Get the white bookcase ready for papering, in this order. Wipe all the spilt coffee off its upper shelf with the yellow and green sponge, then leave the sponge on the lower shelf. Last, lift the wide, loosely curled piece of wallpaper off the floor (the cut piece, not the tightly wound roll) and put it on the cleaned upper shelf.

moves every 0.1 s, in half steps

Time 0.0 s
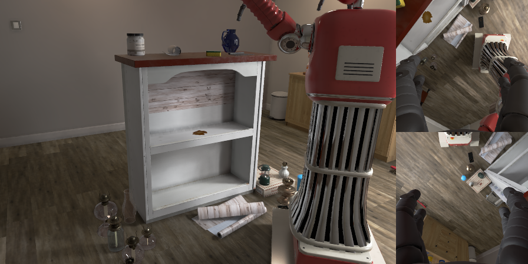C518 R674473679500600500403500524126t518426647i518574647m482574647r482426647e723438618 L569488660500600500597500476126t518574647i518426647m482426647r482574647e533448589

R500498498 L500498498
L491500508502500500500t500496500i500504500m500504500r500496500
L477506520504498499500t500493500i500507500m500507500r500493500
L458514539506498499500t500490500i500510500m500510500r500490500
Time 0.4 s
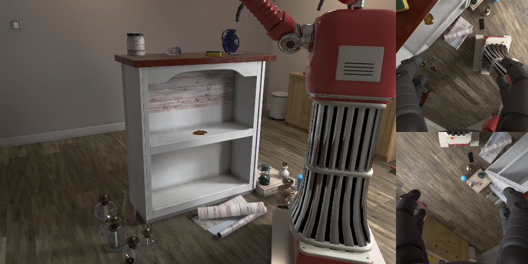C518 R674474679500600500403500524126t518426647i518574647m482574647r482426647e723438618 L566489663500600502597500477121t518569647i518431647m482431647r482569647e532449590

L442522554510498498500t500493502i500511503m500511503r500489503
L432526566512496498500t500502500i500500499m500500499r500500499e476530524
L428526569512496498500t500501499i500500499m500500499r500500499e478528524
L430526566512496498500t500500498i500499498m500499498r500501498e480528526
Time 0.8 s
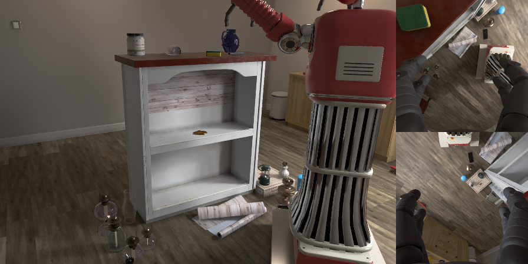C518 R674474679500600500403500524126t518426647i518574647m482574647r482426647e723438618 L552495677502600509598500479115t518566647i518436647m482436647r482564647e527454595

L432526566512496498500t500497500i500500499m500500499r500499500
L432528564512496498500t500488502i500519502m500519502r500481502
L434530564512496500500t500498500i500501500m500501500r500499500
L437532559510496500500i500498500m500498500
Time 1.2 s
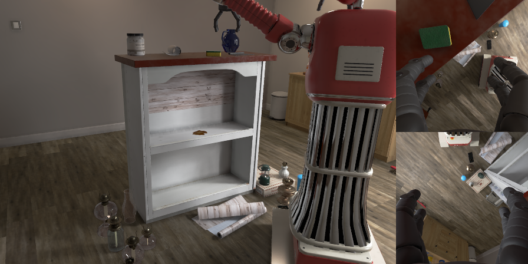C518 R674474679500600500403500524126t518426647i518574647m482574647r482426647e723438618 L537501691503599517598500482099t518559647i518444648m482444648r482556648e523461601

L438536557508496501500t500505499r500509499
L442538554508498499500r500505499
L446540552508498499500
L455538544506498499500
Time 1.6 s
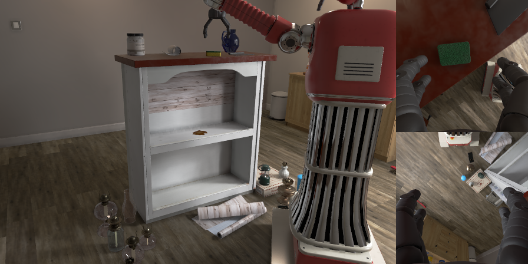C518 R674474679500600500403500524126t518426647i518574647m482574647r482426647e723438618 L525510702504598521599500483110t518563647i518437647m482437647r482563647e520467608

L463530534504498501500
L479518520504498501500
L491504508
hold
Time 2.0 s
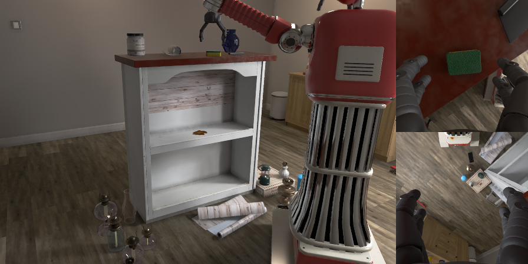C518 R674474679500600500403500524126t518426647i518574647m482574647r482426647e723438618 L521514706503597523599500484110t518563647i518437647m482437647r482563647e520470612

L500496498500500500500
hold
L501506496500496500500
L505518493500490500500
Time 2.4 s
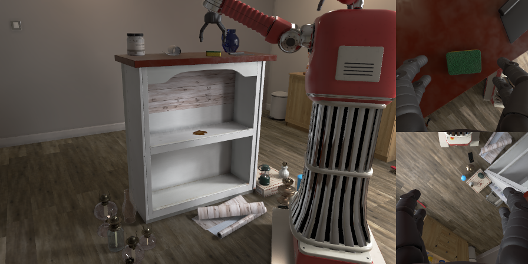C518 R674474679500600500403500524126t518426647i518574647m482574647r482426647e723438618 L521514706503597523599500485110t518563647i518437647m482437647r482563647e519470611

L507534493500486500500
L505546495500484500500
L504552497500486500500
L502548500e496508501
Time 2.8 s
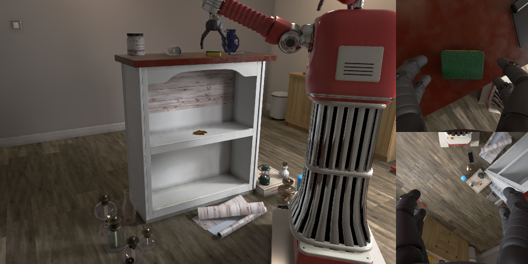C518 R674474679500600500403500524126t518426647i518574647m482574647r482426647e723438618 L523525705501597523600500497110t518563647i518437647m482437647r482563647e518472610

L502544502
L501536504
L501524504
hold
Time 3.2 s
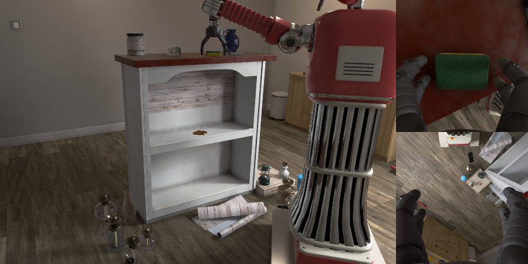C518 R674474679500600500403500524126t518426647i518574647m482574647r482426647e723438618 L523532706501597523600500497110t518563647i518437647m482437647r482563647e517475611

L500500498500498500500
R500496498 L500496498
Lt500498500i500501500m500501500r500499500
Lt500489502i500510502m500510502r500490502
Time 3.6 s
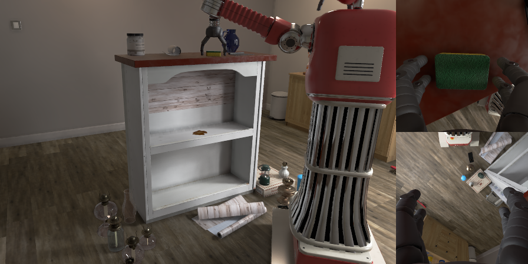C518 R674473679500600500403500524126t518426647i518574647m482574647r482426647e723438618 L523532706500597523600500497109t518562647i518438647m482438647r482563647e517474611

Lt500489502
Lt500490502i500510502m500510502r500490502
Lt500494500i500507500m500507500r500492500
Lr500494500
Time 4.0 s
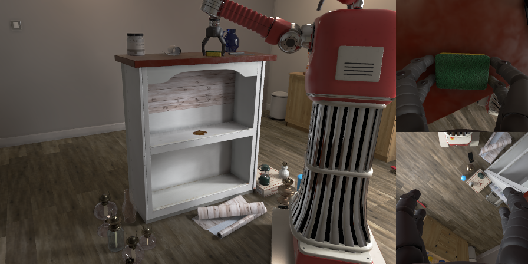C518 R674473679500600500403500524126t518426647i518574647m482574647r482426647e723438618 L523532706500597523600500497085t518550649i518449649m482449649r482551648e517474611

Lt500497499i500504499m500504499
Lt500496499i500504499m500504499r500496499
Lt500496499i500504499m500504499r500496499
Lt500495499i500504499m500504499
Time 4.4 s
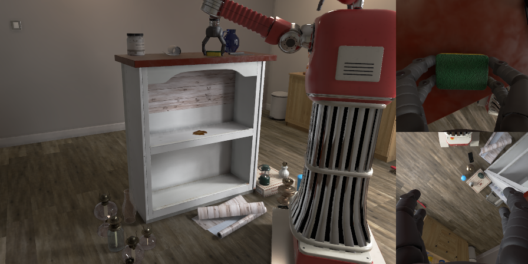C518 R674473679500600500403500524126t518426647i518574647m482574647r482426647e723438618 L523532706500597523600500497077t518546648i518453647m482453647r482547647e517474611

Lt500496499i500504499m500504499r500496499
Li500504499m500504499r500496499
hold
Lm500503500
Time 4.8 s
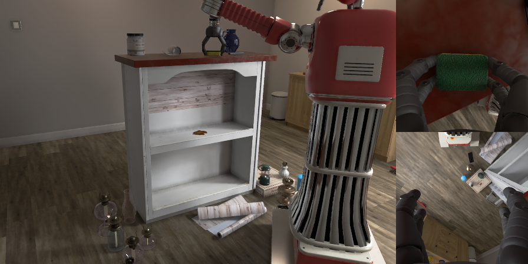C518 R674473679500600500403500524126t518426647i518574647m482574647r482426647e723438618 L523532706500597523600500497073t518544647i518455647m482455647r482545647e517474611

Lr500498500
hold
L500496498
hold
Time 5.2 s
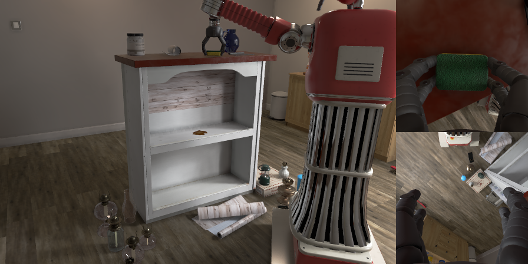C518 R674473679500600500403500524126t518426647i518574647m482574647r482426647e723438618 L523532706500597523600500497073t518544647i518456646m482455647r482545646e517474611

hold
L499492496
L501478494
L506460489
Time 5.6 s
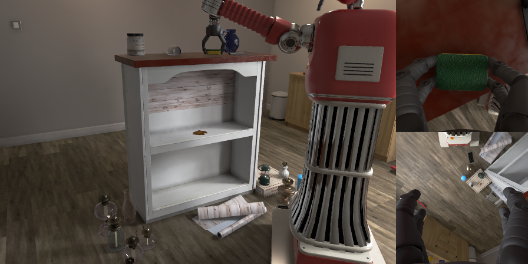C518 R674473679500600500403500524126t518426647i518574647m482574647r482426647e723438618 L523530706500597523600500497073t518544647i518456646m482455647r482545646e518474610

L520444474500496500500
L538440459502490500500
L559456442504482499500
L575480429504476499500
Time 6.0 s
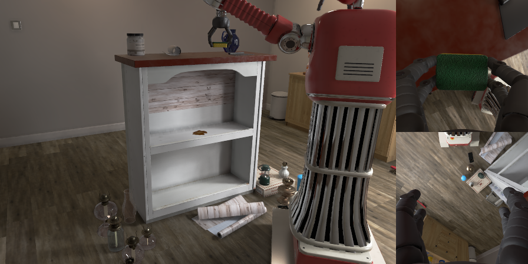C518 R674473679500600500403500524126t518426647i518574647m482574647r482426647e723438618 L532520696498597525600500507073t518544647i518456646m482455647r482545646e520467602

L582494421506472501500
L586498421506472501500
L585506425504472499500e530454448
L582522434504472499500e519472468
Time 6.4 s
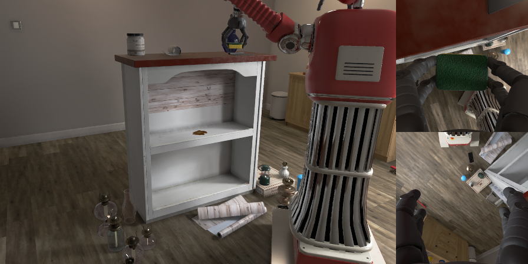C518 R674473679500600500403500524126t518426647i518574647m482574647r482426647e723438618 L550521681491596528596501527073t518544647i518456646m482455647r482545646e525458589

L570552456502474500500e500498500
L554582481502478500500e493508534
L538604500500482498500e496506560
L530606509500486498500
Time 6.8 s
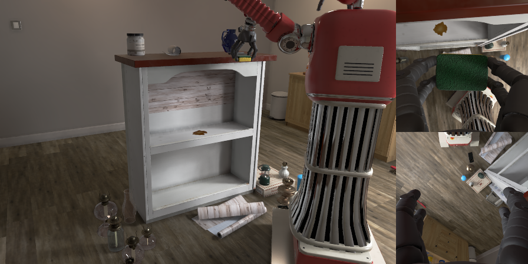C518 R674474679500600500403500524126t518426647i518574647m482574647r482426647e723438618 L561539678487595528591500542073t518544647i518456646m482455647r482545646e525457594

L524606510500488498500
L518608509500490500500
L515612506500492500500
L511610504502494500500
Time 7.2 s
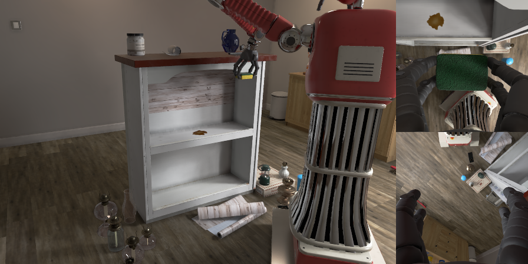C518 R674474679500600500403500524126t518426647i518574647m482574647r482426647e723438618 L565563679485595526588501548073t518544647i518456646m482455647r482545646e523464612

L506610501
L502608500
L500612498
L498610498
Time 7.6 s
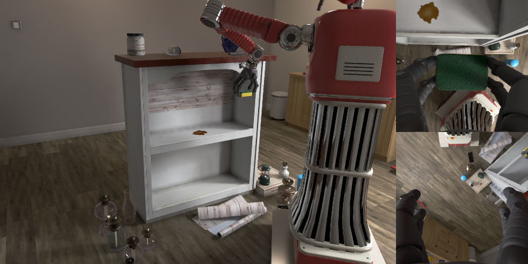C518 R674473679500600500403500524126t518426647i518574647m482574647r482426647e723438618 L565587680485595526588500548073t518544647i518456646m482455647r482545646e517484623

L500612498
L500610500
L496608499
L488606500500500500500
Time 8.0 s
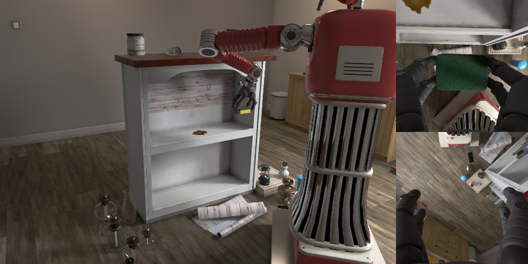C518 R674473679500600500403500524126t518426647i518574647m482574647r482426647e723438618 L565611680485595526588500548073t518544647i518456646m482455647r482545646e513516621

L464596504
L439578512500500498500
L414552520498500498500
L401526529498500498500
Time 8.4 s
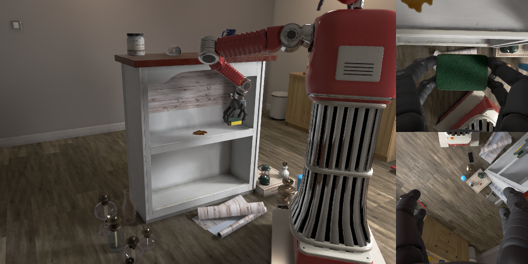C518 R674473679500600500403500524126t518426647i518574647m482574647r482426647e723438618 L553625682486596525588500548073t518544647i518456646m482455647r482545646e514523618

L402518547498500498500
L413522563498500498500
L426532579496500499500
L437536585496500499500
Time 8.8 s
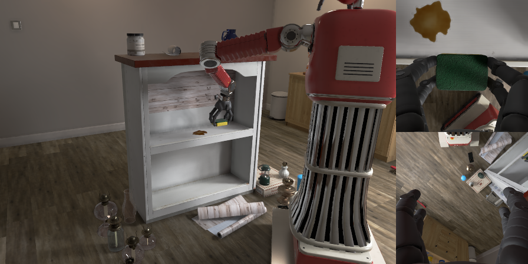C518 R674473679500600500403500524126t518426647i518574647m482574647r482426647e723438618 L534631694487597523588500548073t518544647i518456646m482455647r482545646e515528618

L448540590498500498500
L454538589498500498500
L465532573
L476522553500500500500
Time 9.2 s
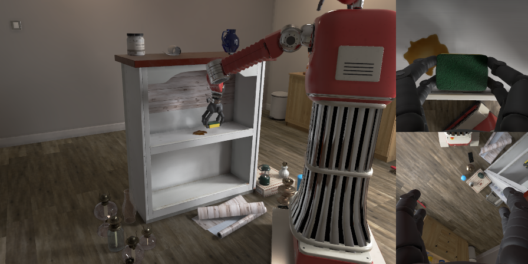C518 R674474679500600500403500524126t518426647i518574647m482574647r482426647e723438618 L524640713489597520587500548073t518544647i518456646m482455647r482545646e525548625

L488510528
hold
hold
L500496498
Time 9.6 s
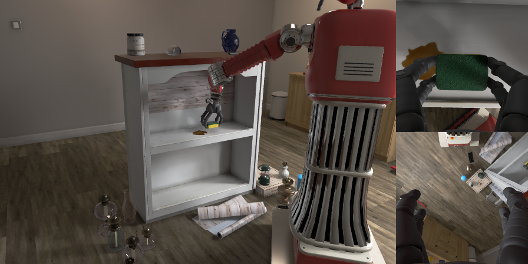C518 R674473679500600500403500524126t518426647i518574647m482574647r482426647e723438618 L523641715489597520587500548073t518544647i518456646m482455647r482545646e528551628

L500498498
L498512500
L498526502
L496534503
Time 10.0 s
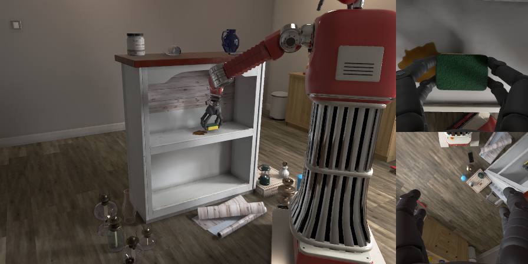C518 R674474679500600500403500524126t518426647i518574647m482574647r482426647e723438618 L522645716489597520587500548073t518544647i518456646m482455647r482545646e529553629

L490534500500500502500
L476522490
L462508480
L453508473r500496500
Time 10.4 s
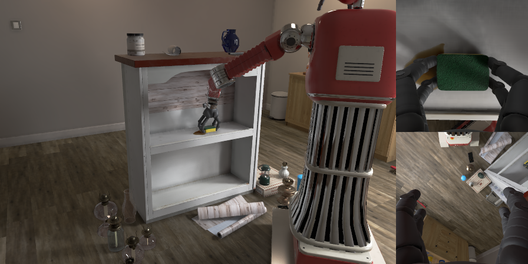C518 R674473679500600500403500524126t518426647i518574647m482574647r482426647e723438618 L517648714488597521587500548073t518544647i518456646m482459646r482547646e530554629

L448508470m500496500
L450508470
L448506468m500494501
L450506468m500497501r500495500
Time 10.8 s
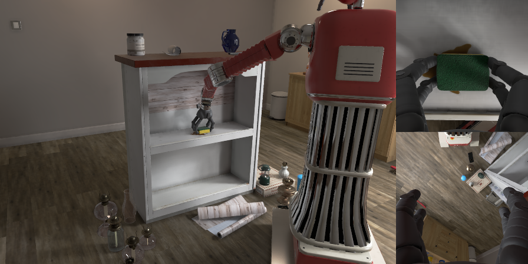C518 R674473679500600500403500524126t518426647i518574647m482574647r482426647e723438618 L507648708489597521587500549073t518544647i518456646m482457646r482548646e527552626

L450506470
L450506470
L450506470r500496500
L450506470
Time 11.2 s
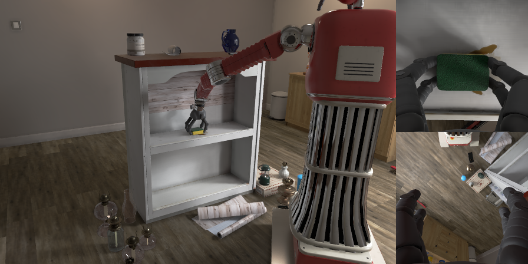C518 R674473679500600500403500524126t518426647i518574647m482574647r482426647e723438618 L498648703488597520587500549073t518544647i518456646m482458646r482547646e525549623

L451506474r500497500
L452506492m500497501
L461506510
L488506528
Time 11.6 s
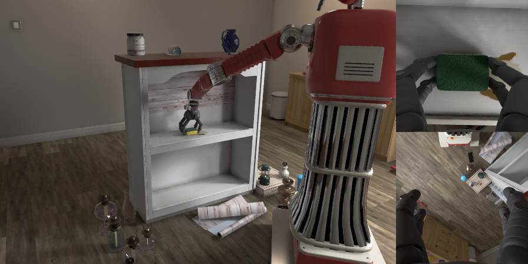C518 R674473679500600500403500524126t518426647i518574647m482574647r482426647e723438618 L489648703488597520587501549073t518544647i518456646m482456646r482547646e526550625

L517506540
L541506540
L555506536
L558506531m500506500
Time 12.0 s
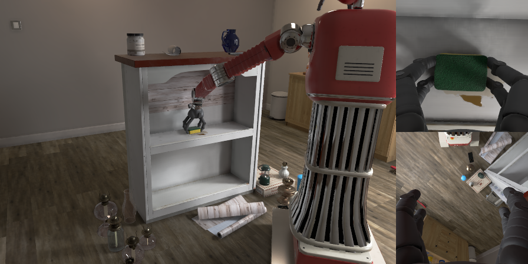C518 R674473679500600500403500524126t518426647i518574647m482574647r482426647e723438618 L497648710488597520587501548073t518544647i518455646m482451646r482543645e530552631

L560506531
L562506530r500502500
L561506526m500503501r500503501
L559506515m500501501e510516498
